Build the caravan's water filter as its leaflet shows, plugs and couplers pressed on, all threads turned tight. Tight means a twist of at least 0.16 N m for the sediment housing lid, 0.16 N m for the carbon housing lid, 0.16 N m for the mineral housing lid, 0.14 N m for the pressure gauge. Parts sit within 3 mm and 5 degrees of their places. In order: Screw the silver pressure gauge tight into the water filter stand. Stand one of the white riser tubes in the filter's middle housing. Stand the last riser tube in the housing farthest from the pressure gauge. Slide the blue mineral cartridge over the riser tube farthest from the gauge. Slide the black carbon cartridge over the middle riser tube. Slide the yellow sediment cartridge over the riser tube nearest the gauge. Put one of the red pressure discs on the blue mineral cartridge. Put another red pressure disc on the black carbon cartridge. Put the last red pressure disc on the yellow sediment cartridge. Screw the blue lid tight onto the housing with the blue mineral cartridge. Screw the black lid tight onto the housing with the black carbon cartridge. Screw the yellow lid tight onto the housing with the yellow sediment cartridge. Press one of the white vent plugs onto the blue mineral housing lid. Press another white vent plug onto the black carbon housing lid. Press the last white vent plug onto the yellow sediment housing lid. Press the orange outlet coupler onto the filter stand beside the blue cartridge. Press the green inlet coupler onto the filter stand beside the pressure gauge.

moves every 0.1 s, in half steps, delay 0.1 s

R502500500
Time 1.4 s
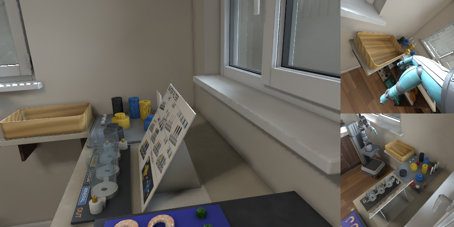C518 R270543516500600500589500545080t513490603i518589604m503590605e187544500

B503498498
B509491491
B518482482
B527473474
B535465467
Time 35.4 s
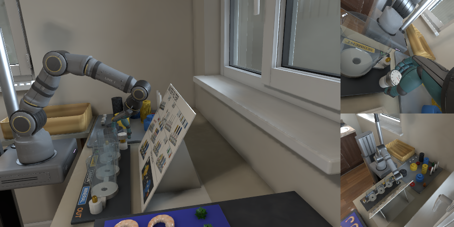C518 R447596488500600500404500529054t512506604i518572605m503573605e400521483

R500500498500422500500e508506470
R500498498500452498500
hold
R502498500500494500500e501502490
hold
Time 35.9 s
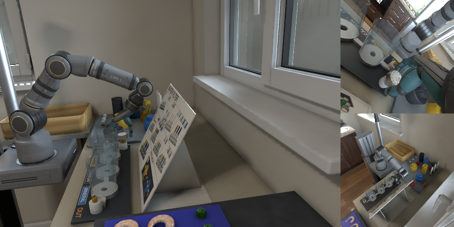C518 R447596488500600500400500493054t512506604i518572605m503573605e401522480

hold
hold
Rt500504500i499497500m500497500
Rt500510500i499491500m500491500
Rt500502500i500498500m500497500
Rt501509500i500495500m500498500
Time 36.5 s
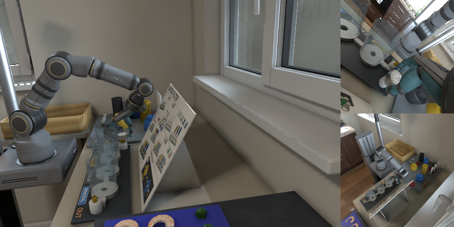C518 R447596488500600500400500493043t512512604i518567606m503567605e401522479

Rt500502500m500497500
Rt500504500i500495500m500495500
Rt500499500i500499500m500495500
Rt500502500i500498500m500499500
Rt501513498i500491499m500497499
Rt502524494i500485496m501493498
R500500500500508500500t502527492i499482495m501491497
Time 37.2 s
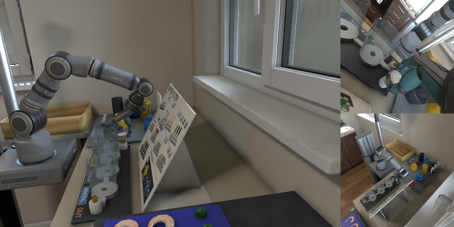C518 R447596488500600500400500493036t513516604i518564606m503564605e401522479

R500500500500534500500
R498498500500568500500t503527492i499481495m500490497
R498498500500602500500m500490498
R498500500500624500500
R498500500500634500500
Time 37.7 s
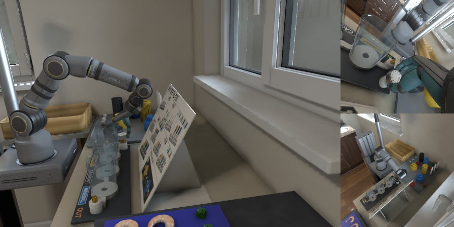C518 R447596488500600500406500535034t513516604i518563605m503563605e399521476

R500498500500638500500t502525493i499483496m500491498
R500498502502638500500t502524493i499484496m500492498
R500500502502638500500t502522494i499485497
R502500502502638500500t502521494i498486497m501493498
R502498502500638500500t502520495
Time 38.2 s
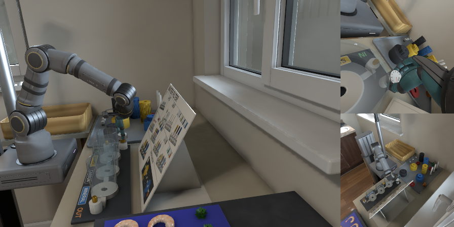C518 R446596489500600500484500599034t513516605i519563605m503563605e383512475

R502498500500638500500t501520495i499487497
R504500500500638500500t501521494i499486497
R504500500500638500500t501523494
R502500500500634500500
R502500498500620500500t501526493i499483496m500492498
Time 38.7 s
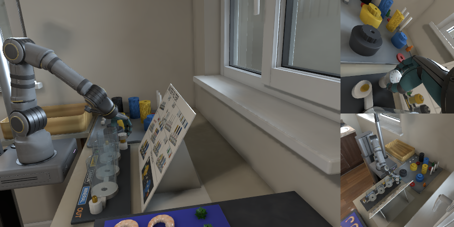C518 R446596489499600499578501562034t513516604i518563605m504563605e361507483

R504500498500604498500t502527492
R504498498500592498500e468508564
R504496498500590498500t502525493
R504496498502592500500
R504498498502596500500t502524493i499484496
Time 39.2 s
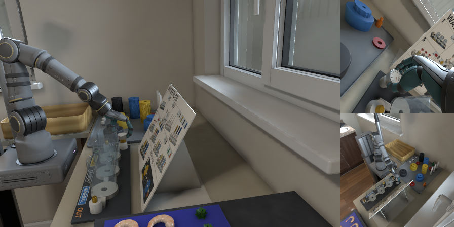C518 R447596489500600500600500490034t513516604i518563605m503563605e353510499

R504498498500608500500t501522494i499485497m500493498e507586679
R504500498500624500500t501520495i499487497
R504500496500636500500t501519495m500494498
R502500496502640500500t501518496i499489498
R502500496502640500500m501495499
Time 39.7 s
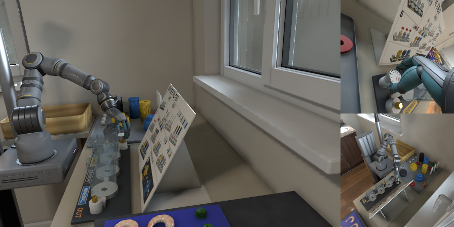C518 R447596489500600500555500417035t513515604i518562605m503563605e360533535

R502500498502640500500t501522495i499488497m501495499
R500500498500638500500t501524494i499487497m501494499
R500500498500638500500
R500500498502638502500t503526493i499486497m500493498e619520462
R500500498502640500500t503525493e610488437
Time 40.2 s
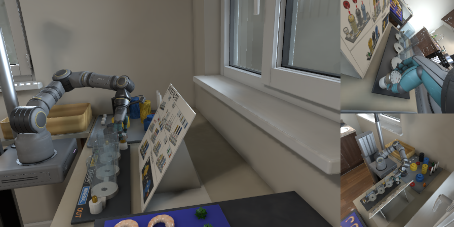C518 R447596488501600499455499411035t512515604i518562605m504563605e385547537

R498500500502640500500e597468422
R498498500502636500500e581476425
R498498502502624500500t506524494i500487497
R500498504502604500500e541486449
R500498504502568500500t510523495i499488497
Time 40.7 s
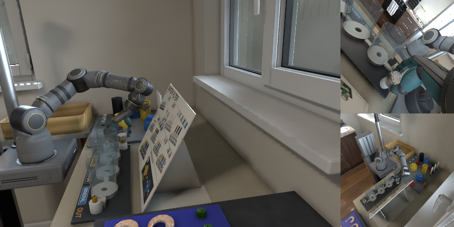C518 R447596487500600498400500490034t507515604i519560605m504564605e402544523

hold
Rt515521496i497491498m500492498
R502496506t517519496i497492498m500493498
hold
Rt512514498i498494499m499495499
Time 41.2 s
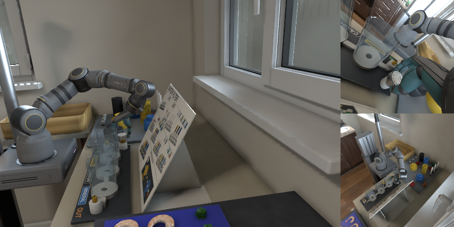C518 R447596487499600498401499511034t510516604i519560605m504564605e403542521

Rt496504500i500498500m500498500
Rt488498499i501501500m501500500
Rt490497499i501501500m501501500
Rt491498499i500502500m500502500
Rt496498500i500502500m500503500
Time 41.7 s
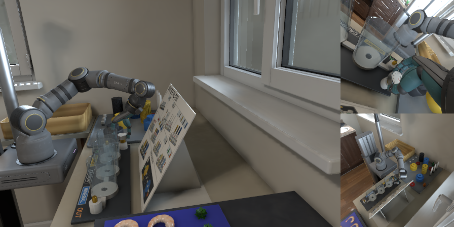C518 R447597488499600499401499512038t507513604i520562605m504566605e403542521

R502496504502500498500t499495500i500506500m500505500
Rt504492501i499511500m500508500
Rt506494501i498509500m499505500
Rt506497501i498504500m499502500
R500498498t504499500
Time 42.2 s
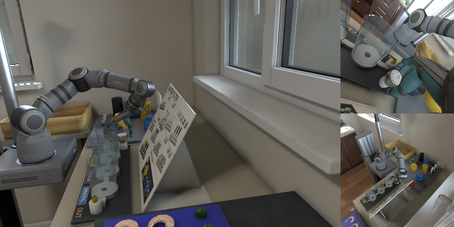C518 R447596488500600500401500512054t509506605i518573605m504573605e403542521

hold
hold
R500496498t501500500
R500486498e500484498
R500470500e500468498
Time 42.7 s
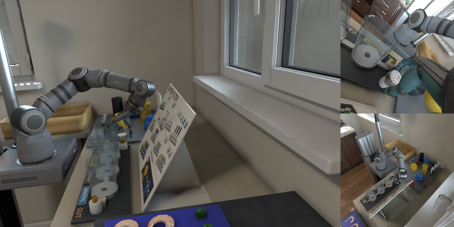C518 R447595488500600500401500512054t512506605i518573605m503573605e403541521

R500452500e500452498
R500440500e498446498
R500442498e500448500
R500444498e500448500
R500446498e500448500
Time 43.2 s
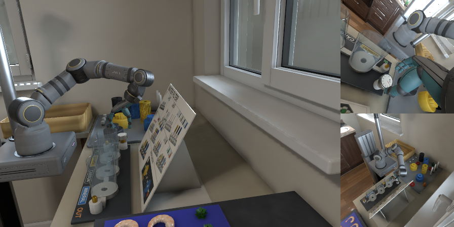C518 R447584488500600500401500512054t512506605i518573605m503573605e403530520

R500446498e500448500
R500448498e500448500
R502450498e500448500
R502448500e500448500
R500448500e500448500
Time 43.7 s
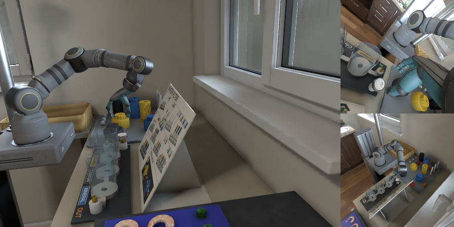C518 R447572488500600500401500512054t512506605i518573605m503573605e403519520

R500456500e500452502
R500470498e502462502
hold
hold
hold
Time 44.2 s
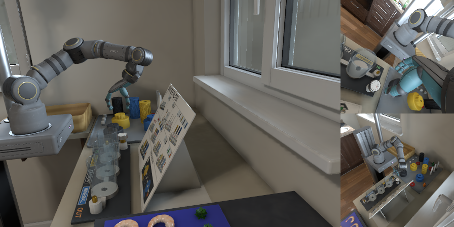C518 R447566488500600500401500512054t512506605i518573605m503573605e403512521

hold
hold
R510488527500474500500
R522480556500446500500
R534478588500412500500
R539482603500394500500e468502532
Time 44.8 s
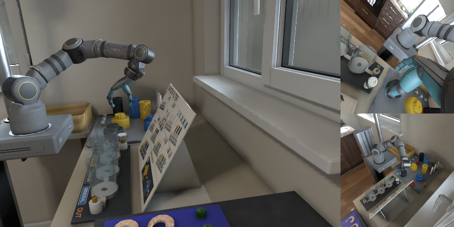C518 R450564496500600500401500485054t512506605i518573605m503573605e401512523

R541488609502384500500
R541492609502380500500
R541496603502380498500
R540500601500378498500
R538502597500380498500
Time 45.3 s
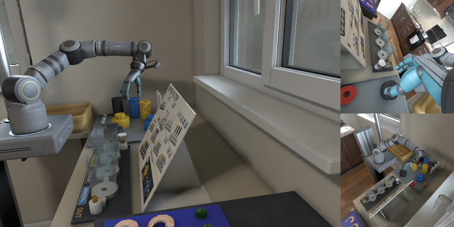C518 R459562520500600500451500413054t512506605i518573605m503573605e392514531

R538504597500380500500e448490523
R538504595500380500500
R538504595502380500500
R538506595502378498500
R538508595502378498500
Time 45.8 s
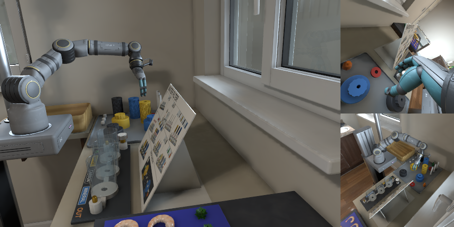C518 R467563542499600500540500408054t512506605i518573605m503573605e382511535

R538510595502378498500
R538514597502380498500e491468481
R540516599502380498500e512472477
R542518601502380500500e527488480
R543520603502384500500e543510489
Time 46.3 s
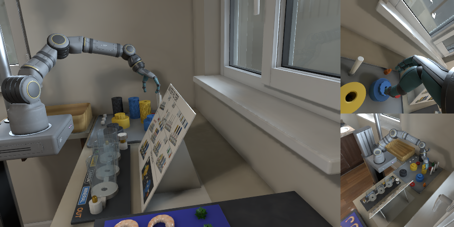C518 R475566562499600499595500468054t512506605i518573605m503573605e379506533

R544522599502392498500e557528492
R539520583502414498500e559534492
R530516560504436498500e551532491
R518510531504464500500
hold
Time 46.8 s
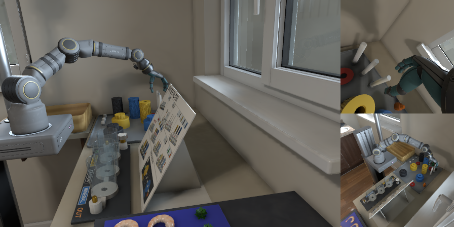C518 R482571581500600499592500538054t512506605i518573605m503573605e391513531

hold
R500500498
hold
R500502498t500502500i500498500m500497500
R502516496t500508500i500492500m500492500
R502532494t500501500i500499500m500498500e499516510
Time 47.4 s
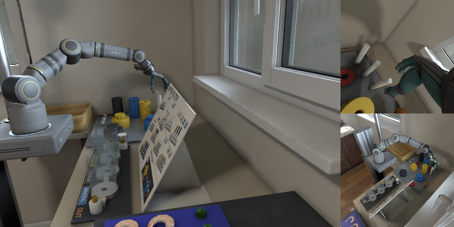C518 R483571582500600500592500539052t512507605i518571605m503571605e392513531

R502542496t501513499i500492499m500496499e497524516
R502538498t500501500i500498500m500497500e495524516
R500524498t500504500i500495500m500495500e497516512
R500510496t500502500i500497500m500495500
R500502496t501515497i500491498m500496499
